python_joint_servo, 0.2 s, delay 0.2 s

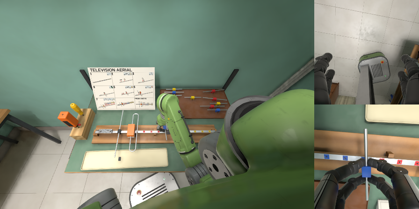R joints 0 -40 59 98 112 157 41, 352 -200 86, 1 -1 -100, 32 95 0, 1, tips 19 -9 145, 18 9 145, -18 8 145, -18 -9 145. L joints 100 -30 75 73 75 -165 138, 19 541 135, 0 0 -100, 96 -28 0, 126, tips 18 74 147, 18 -74 147, -18 -74 147, -18 74 147. Torso joints 784. Base. Head -25 55. Camera 95 -30 760, 52 -24 -82, -42 -91 0
right.servo_j([0.005, -0.693, 1.021, 1.706, 1.951, 2.738, 0.707])
right.gripper.move(0.001)
right.move_thumb(0.019, -0.009, 0.145)
right.move_index(0.018, 0.009, 0.145)
right.move_middle(-0.018, 0.008, 0.145)
right.move_ring(-0.018, -0.009, 0.145)
left.servo_j([1.748, -0.520, 1.317, 1.271, 1.310, -2.875, 2.417])
left.gripper.move(0.126)
left.move_thumb(0.018, 0.074, 0.147)
left.move_index(0.018, -0.074, 0.147)
left.move_middle(-0.018, -0.074, 0.147)
left.move_ring(-0.018, 0.074, 0.147)
torso.move(0.784)
base.move(0.000, 0.000, 0.000)
head.move(-0.436, 0.961)

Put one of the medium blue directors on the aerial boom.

right.servo_j([0.026, -0.716, 0.970, 1.773, 1.956, 2.738, 0.778])
right.gripper.move(0.000)
right.move_thumb(0.018, -0.001, 0.142)
right.move_index(0.018, -0.003, 0.139)
right.move_middle(-0.018, -0.004, 0.140)
right.move_ring(-0.018, 0.003, 0.139)
